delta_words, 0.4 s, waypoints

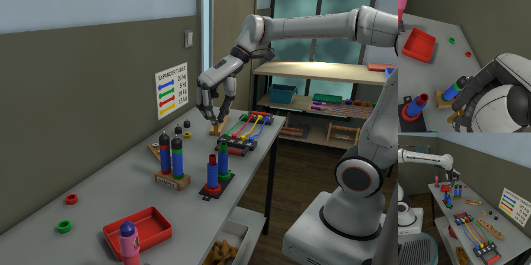R 50 338 875, -1 100 1, -95 -1 -30, 2, tips 21 52 176, 34 77 179, 9 73 178, -15 61 80, -31 59 73. Base. Camera 567, 0 41 91, 100 1 0

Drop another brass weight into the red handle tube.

R left 7 down 17 near 70 tipnear 1 ccw 3 close 2t501508498i498492497m500498499r500500499l501500501 B500500500
